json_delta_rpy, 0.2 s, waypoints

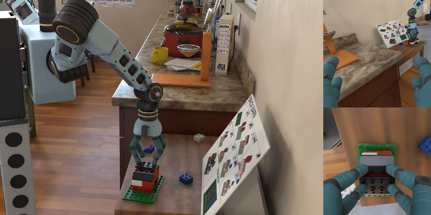R 261 -424 94, 0 -1 -100, 80 -60 0, 26, tips 18 -21 131, 19 21 131, -19 25 132, -19 -25 132. L 283 339 242, 42 -91 -7, -89 -40 -21, 112, tips 19 66 131, 19 -66 131, -19 -66 131, -19 66 131. Base. Camera -182 -1474 682, 40 85 -35, 91 -41 3

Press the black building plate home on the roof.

{"right": {"position": {"x": -0.5, "y": -0.1, "z": -3.8}, "rotation": {"roll": 0.0, "pitch": 0.0, "yaw": 0.4}, "grip": 0.24, "thumb": {"thumb_x": 0.0, "thumb_y": -0.1, "thumb_z": -0.4}, "index": {"index_x": 0.0, "index_y": 0.0, "index_z": -0.2}, "middle": {"middle_x": 0.0, "middle_y": -13.5, "middle_z": -3.5}, "ring": {"ring_x": 0.0, "ring_y": 13.5, "ring_z": -4.0}}, "left": {"position": {"x": 0.1, "y": -0.1, "z": 0.0}, "rotation": {"roll": 0.1, "pitch": 0.0, "yaw": 0.0}}}
